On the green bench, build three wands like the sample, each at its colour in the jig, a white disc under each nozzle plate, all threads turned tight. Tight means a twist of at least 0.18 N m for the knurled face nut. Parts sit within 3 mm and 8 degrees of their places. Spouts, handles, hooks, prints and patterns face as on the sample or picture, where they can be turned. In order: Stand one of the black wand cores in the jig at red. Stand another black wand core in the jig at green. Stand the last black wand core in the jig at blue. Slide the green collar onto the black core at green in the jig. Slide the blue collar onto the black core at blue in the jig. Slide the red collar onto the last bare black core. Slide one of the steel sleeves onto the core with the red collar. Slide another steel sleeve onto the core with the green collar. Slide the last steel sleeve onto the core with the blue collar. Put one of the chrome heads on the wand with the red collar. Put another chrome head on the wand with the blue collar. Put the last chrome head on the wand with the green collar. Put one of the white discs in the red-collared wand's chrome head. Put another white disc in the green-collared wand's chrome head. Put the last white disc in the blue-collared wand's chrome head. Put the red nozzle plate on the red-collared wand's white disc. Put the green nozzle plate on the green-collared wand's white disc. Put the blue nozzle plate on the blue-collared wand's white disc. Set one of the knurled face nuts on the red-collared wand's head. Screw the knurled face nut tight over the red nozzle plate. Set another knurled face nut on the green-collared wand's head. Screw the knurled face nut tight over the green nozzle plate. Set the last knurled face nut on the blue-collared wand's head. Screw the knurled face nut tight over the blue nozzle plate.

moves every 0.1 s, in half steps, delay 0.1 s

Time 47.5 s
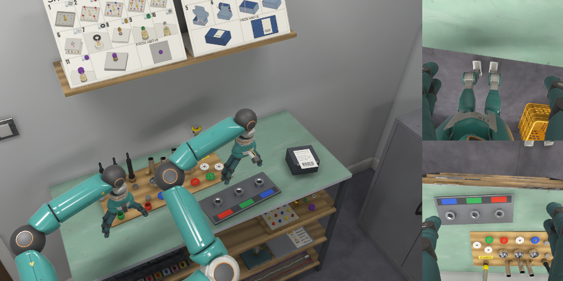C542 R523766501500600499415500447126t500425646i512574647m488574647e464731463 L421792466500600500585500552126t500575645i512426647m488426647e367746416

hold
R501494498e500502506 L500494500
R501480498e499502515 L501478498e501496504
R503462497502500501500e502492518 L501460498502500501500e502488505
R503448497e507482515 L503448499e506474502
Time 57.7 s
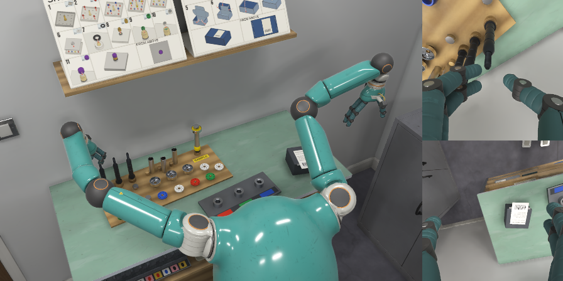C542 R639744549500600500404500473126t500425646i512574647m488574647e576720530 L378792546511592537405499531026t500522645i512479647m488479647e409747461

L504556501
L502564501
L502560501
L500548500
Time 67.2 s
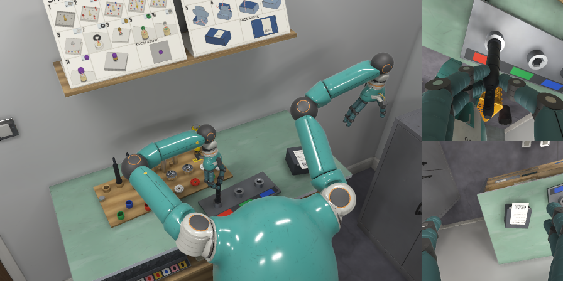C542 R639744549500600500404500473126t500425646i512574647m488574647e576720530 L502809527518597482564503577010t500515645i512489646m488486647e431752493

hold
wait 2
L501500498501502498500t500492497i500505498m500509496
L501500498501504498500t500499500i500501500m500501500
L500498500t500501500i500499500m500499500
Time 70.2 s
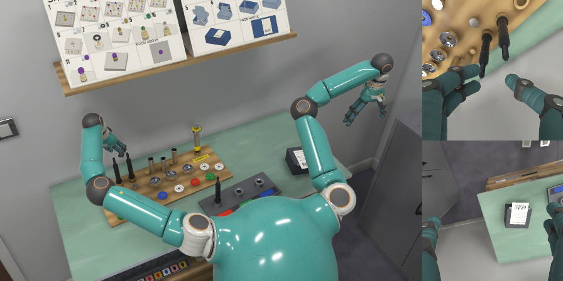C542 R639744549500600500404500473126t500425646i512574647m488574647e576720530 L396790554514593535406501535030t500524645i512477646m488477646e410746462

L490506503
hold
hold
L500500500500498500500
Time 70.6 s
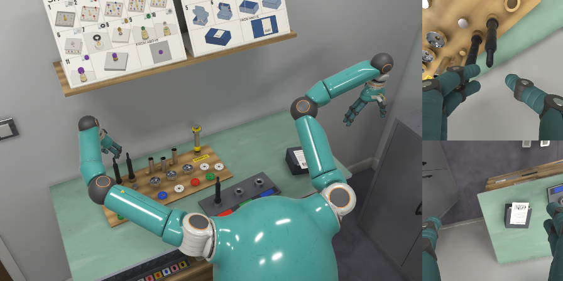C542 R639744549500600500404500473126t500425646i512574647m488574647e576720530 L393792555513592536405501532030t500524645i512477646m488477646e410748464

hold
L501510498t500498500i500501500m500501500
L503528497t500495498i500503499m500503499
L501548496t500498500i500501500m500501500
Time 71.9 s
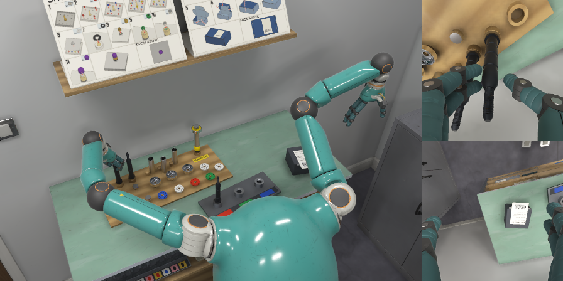C542 R639744549500600500404500473126t500425646i512574647m488574647e576720530 L393810554512592536405500532027t500522646i512479647m488479647e409753462

hold
Lt500495500i500505500m500505500
Lt500495500i500505500m500505500
Lt500495500i500505500m500505500
Lt500499500i500505500m500502500
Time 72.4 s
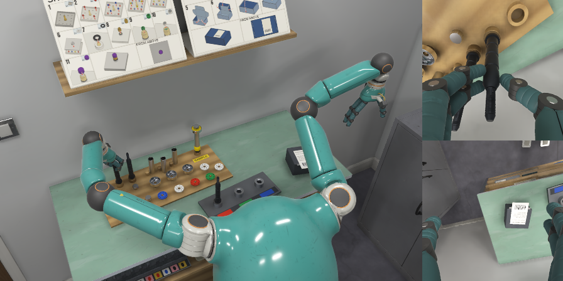C542 R639744549500600500404500473126t500425646i512574647m488574647e576720530 L393810554512592536405500532015t500517646i512485647m488484647e409753462

Lt500496498i500503498m500503498
Lt500489496i500507497m500508497
Lt500483492i500511495m500511495
Lm500512495
L500488500t500484493i500512495m500513495
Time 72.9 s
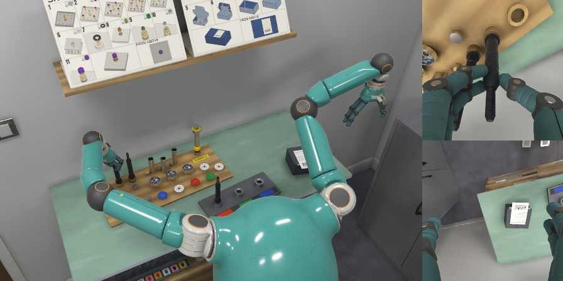C542 R639744549500600500404500473126t500425646i512574647m488574647e576720530 L393810554512592536405500532012t500515645i512486646m488486646e409753462

L500468500
L507452498
L517444495
L539450486499502502500
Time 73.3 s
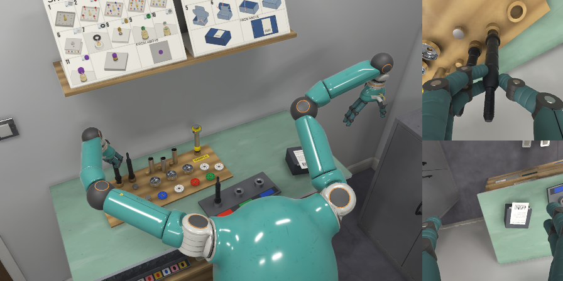C542 R639744549500600500404500473126t500425646i512574647m488574647e576720530 L393804554513592536405500532011t500514645i512486646m488486646e409751462

L569460478500508500500
L592470474500516500500
L597478473500522500500
L599484474498526499500
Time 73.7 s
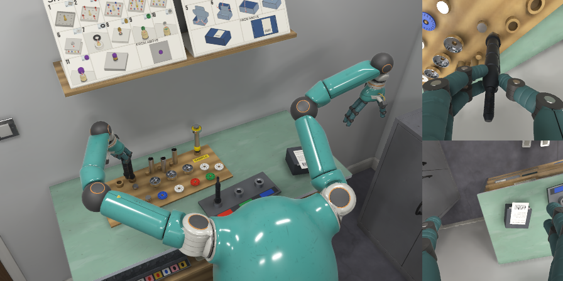C542 R639744549500600500404500473126t500425646i512574647m488574647e576720530 L404796551513592536407500536011t500514645i512486646m488486646e407746455

L600488476499528497500
L601490479499526497500
L603492480501526498500e503488503
L602494482500526500500
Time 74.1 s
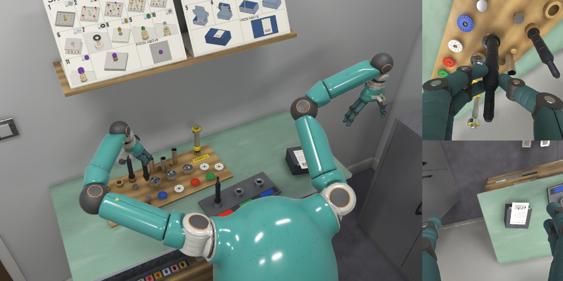C542 R639744549500600500404500473126t500425646i512574647m488574647e576720530 L426792545520593532415500553011t500514645i512486646m488486646e407744452

L602496483498526499500
L605496487499528497500
L603498490501526498500
L603500490500526500500
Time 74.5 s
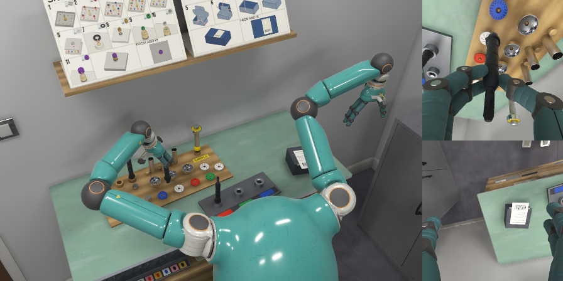C542 R639744549500600500404500473126t500425646i512574647m488574647e576720530 L451791541526593527429500570011t500514645i512486646m488486646e408743456

L605500493500528500500
L602502494500526500500e522496551
L603504497499526497500e528494557
L603506499499526497500
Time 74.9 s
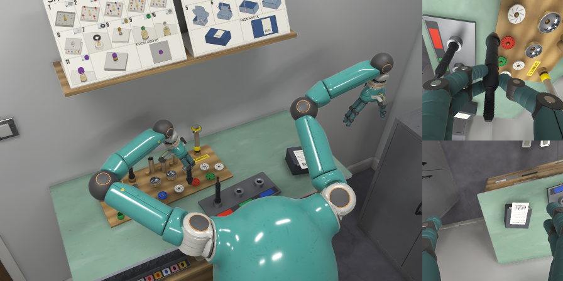C542 R639744549500600500404500473126t500425646i512574647m488574647e576720530 L474791539531593521444499583011t500514645i512486646m488486646e412743466

L604508501500526500500
L603508503500526500500
L602510505500526500500
L604514508500526500500
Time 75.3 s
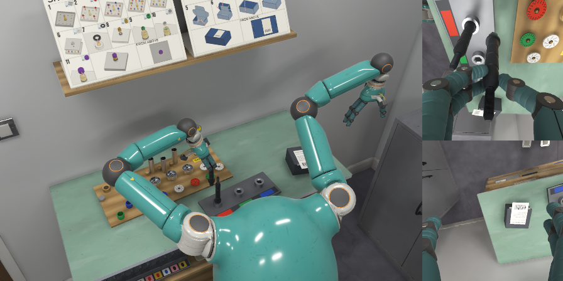C542 R639744549500600500404500473126t500425646i512574647m488574647e576720530 L497793538535593514461500592011t500514645i512486646m488486646e421743480

L602518507501526498500
L591526507501520498500
L568532507
L541526504500502500500e530504523
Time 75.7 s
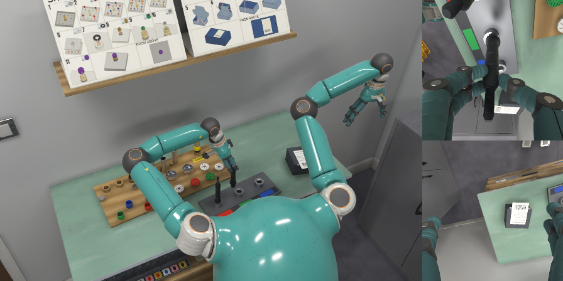C542 R639744549500600500404500473126t500425646i512574647m488574647e576720530 L519797540537593508479500598011t500514645i512486646m488486646e434746495

L516514502
hold
hold
L500500500
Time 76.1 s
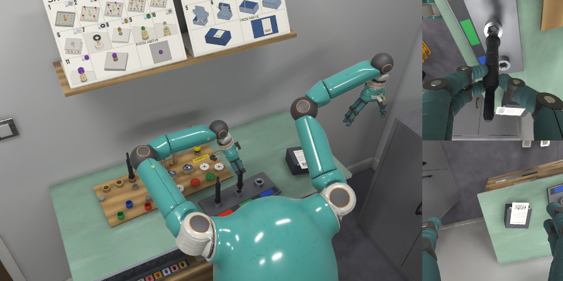C542 R639744549500600500404500473126t500425646i512574647m488574647e576720530 L524801540537593507480500598011t500514645i512486646m488486646e438747498

L502506501499500502500
L503514499498500506500
L501520498498500506500
L500520500
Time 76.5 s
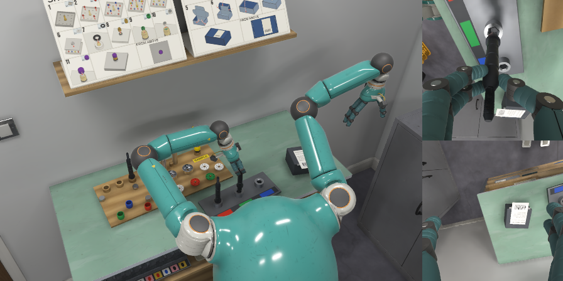C542 R639744549500600500404500473126t500425646i512574647m488574647e576720530 L524802540535593507480501598011t500514645i512486646m488486646e439747499

L500516500
hold
hold
hold
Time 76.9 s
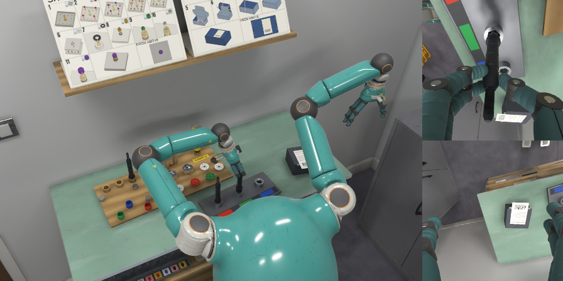C542 R639744549500600500404500473126t500425646i512574647m488574647e576720530 L524805540534594506480501598011t500514645i512486646m488486646e440748499

L500504500500516500500
L499506502500532500500
L499506502500538500500
L500504500499540502500
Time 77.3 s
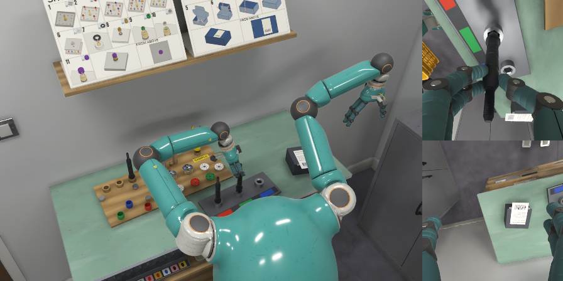C542 R639744549500600500404500473126t500425646i512574647m488574647e576720530 L524805540535594501494501600011t500514645i512486646m488486646e440749500

L500504500499540502500
L501504503500540500500
L501500503500538500500
L502498501500538500500
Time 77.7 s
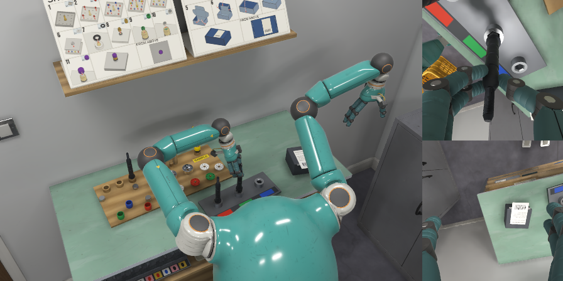C542 R639744549500600500404500473126t500425646i512574647m488574647e576720530 L524806540533594491524501597011t500514645i512486646m488486646e443752502

L502498501500538500500
L500500500500494500500
hold
L498500499500492500500
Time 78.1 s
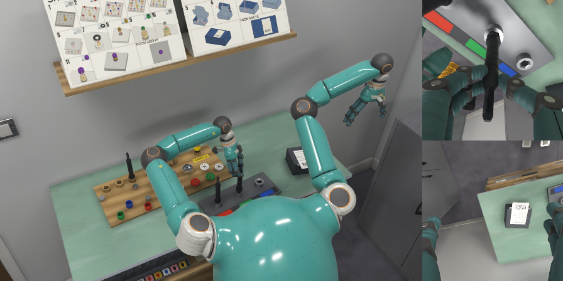C542 R639744549500600500404500473126t500425646i512574647m488574647e576720530 L524806540532594488532501595011t500514645i512486646m488486647e446754504

hold
hold
hold
L498502499500488500500
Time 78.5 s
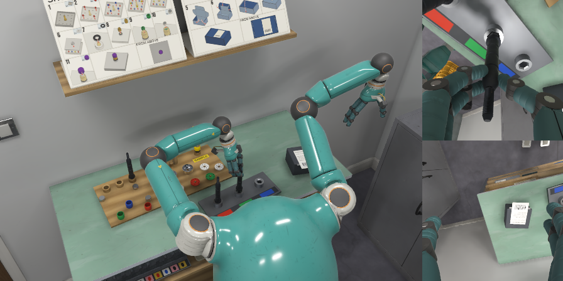C542 R639744549500600500404500473126t500425646i512574647m488574647e576720530 L524806540532594488532501595011t500514645i512486646m488486647e445753503

L499504497500476500500
L501506498500482500500
L500508500
L500510500
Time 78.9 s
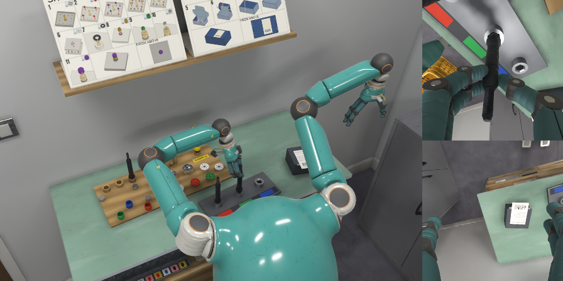C542 R639744549500600500404500473126t500425646i512574647m488574647e576720530 L524807540533594492520501598011t500514645i512487646m488486647e444753502

L500510500
L500510500
L500510500
hold
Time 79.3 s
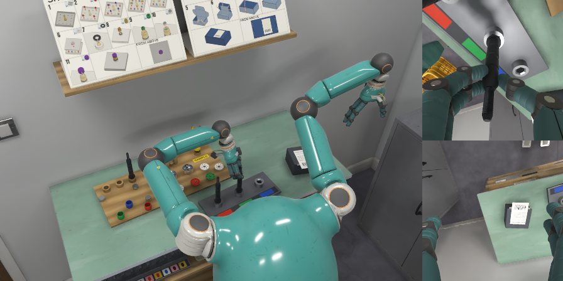C542 R639744549500600500404500473126t500425646i512574647m488574647e576720530 L524809540533594492520501598011t500514645i512487646m488486647e443754502

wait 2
Lt500492497i500507498m500508497
L500500500503502499500t500499500i500501500m500501500
L500498500t500501500i500499500m500499500
L497494501t500502500i500497500m500497500
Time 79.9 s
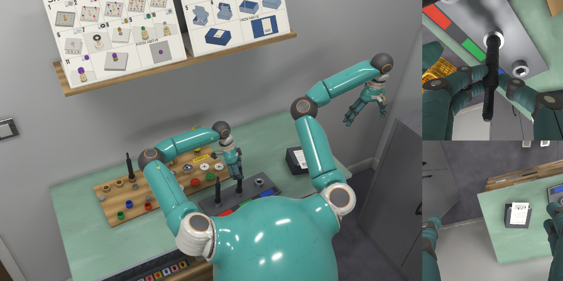C542 R639744549500600500404500473126t500425646i512574647m488574647e576720530 L524809540533594492521500598012t500515645i512486646m488485647e443754502

L493474502t500503500i500496500m500496500
L483452505497496501500t500507500i500493500m500494500
L457442508497488501500i500494500
L428444512500482500500
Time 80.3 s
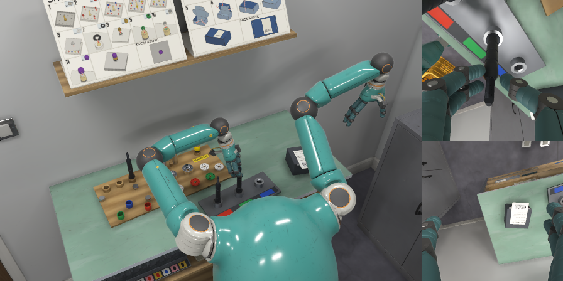C542 R639744549500600500404500473126t500425646i512574647m488574647e576720530 L523805541533594493521500598018t500517646i512483646m488482647e442752502

L408454514502474501500t500502500
L402466513499466502500
L399474515499462502500
L398480517499460502500
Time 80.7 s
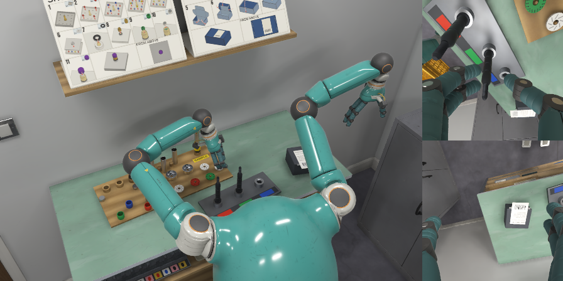C542 R639744549500600500404500473126t500425646i512574647m488574647e576720530 L507795543533594498505500600028t500523646i512478646m488478647e431747492

L398486517499460504500
L398488518499460504500
L398490518499460502500e469484455
L398492517499460502500e474484459
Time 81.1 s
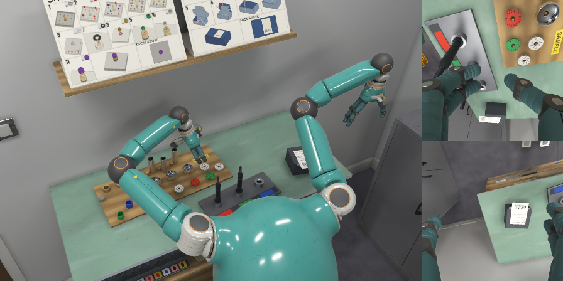C542 R639744549500600500404500473126t500425646i512574647m488574647e576720530 L485790547531595507475501597028t500523646i512478646m488477647e422745482

L398492517501460504500e477494464
L396496518499460504500e481498470
L398498518499462502500
L396496518499460502500
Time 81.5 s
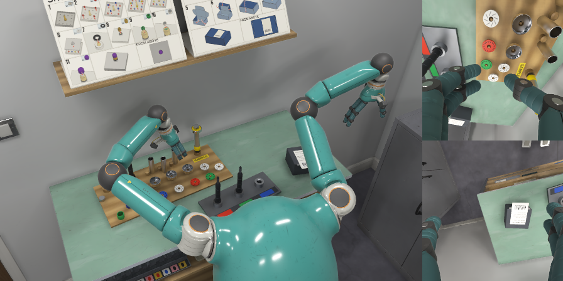C542 R639744549500600500404500473126t500425646i512574647m488574647e576721530 L462789551526595516447500585029t500523646i512478646m488477647e416743474

L397502516499460504500
L398504517499460504500
L398504518499460502500
L396506518497460501500
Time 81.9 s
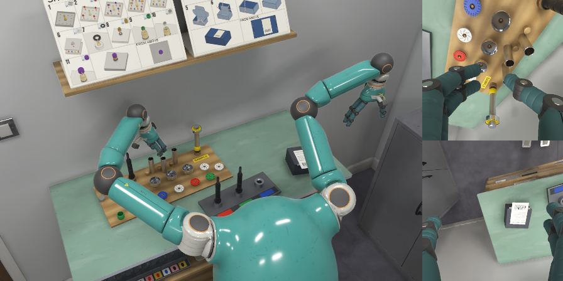C542 R639744549500600500404500473126t500425646i512574647m488574647e576720530 L437788556518596522422500563029t500523646i512478646m488477647e414743470

L398508518497460503500
L402510518499462504500
L416512514499474502500
L435516510500488500500
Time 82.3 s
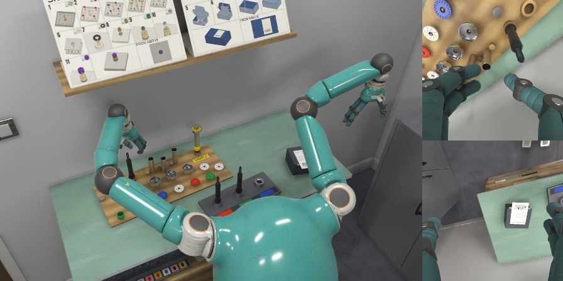C542 R639744549500600500404500473126t500425646i512574647m488574647e576720530 L414790560510596525407501537029t500523646i512478646m488477647e415745472

L466512507
L490504503501498503500
hold
hold
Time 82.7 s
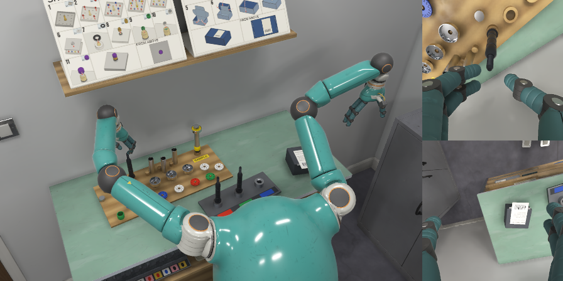C542 R639744549500600500404500473126t500425646i512574647m488574647e576720530 L405792561509596525405501531029t500523646i512478646m488477647e416746474

hold
L501520503
L503540503
L501558503
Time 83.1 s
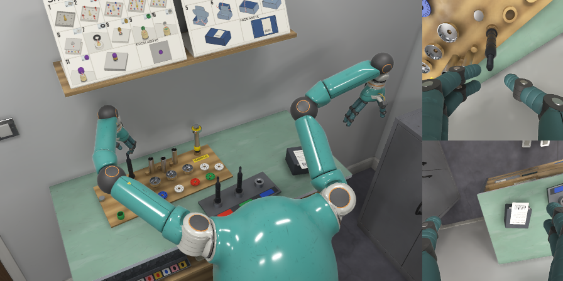C542 R639744549500600500404500473126t500425646i512574647m488574647e576720530 L406794562508596526405500531029t500523646i512478646m488477647e416747474

L500564500
L500560500
L500548500
L500526500
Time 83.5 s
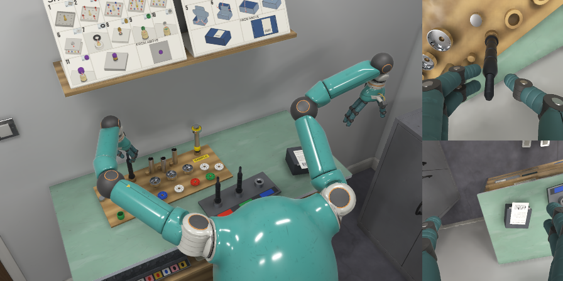C542 R639744549500600500404500473126t500425646i512574647m488574647e576720530 L406807562508596525405500531029t500523646i512478646m488477647e414752473

L500508500
hold
L500500500
hold
Lt500495500i500504500m500506499
hold
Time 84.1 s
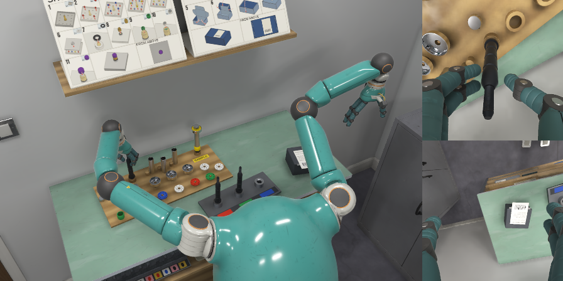C542 R639744549500600500404500473126t500425646i512574647m488574647e576720530 L406810562508596526405500531029t500523646i512478646m488477647e414754473

Lt500495500i500504500m500506500
Lt500495500i500505500m500505500
Lt500495500m500505500
Lt500495500i500505500m500505500
